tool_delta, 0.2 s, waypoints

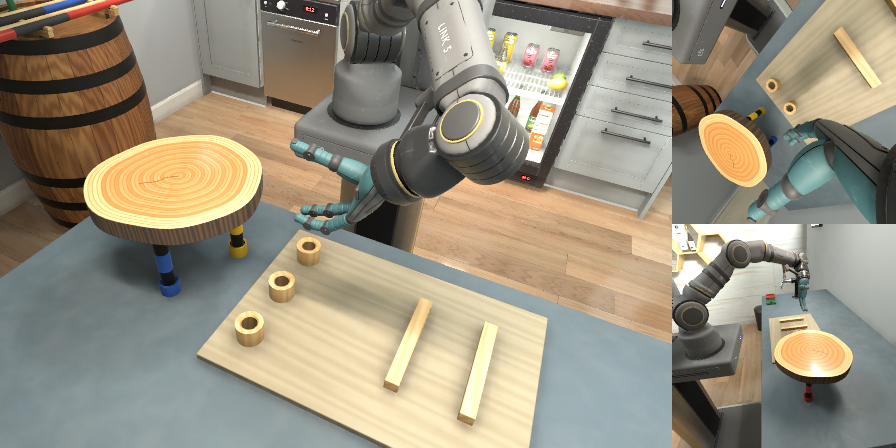R -21 318 448, -92 7 39, 9 100 4, 81, tips 13 -10 103, 20 89 104, 6 90 105. Base. Camera 577, 4 64 76, 100 -6 0

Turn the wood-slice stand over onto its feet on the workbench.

R505492493500495500499t500500500i500500500m500500500 B500500500
